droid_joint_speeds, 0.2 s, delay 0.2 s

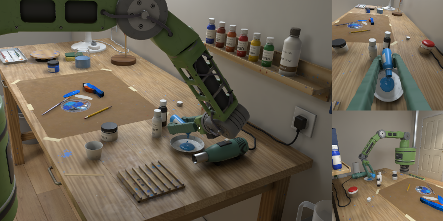R joints 11 84 60 69 69 25, 768 150 61, 11 87 -48, 98 0 21, 32. Torso joints 73. Camera 122 -788 641, 48 77 -42, 86 -51 5

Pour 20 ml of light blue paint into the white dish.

[0.00, 0.00, 0.00, 0.00, 0.00, 0.00, 0.79, 0.000]
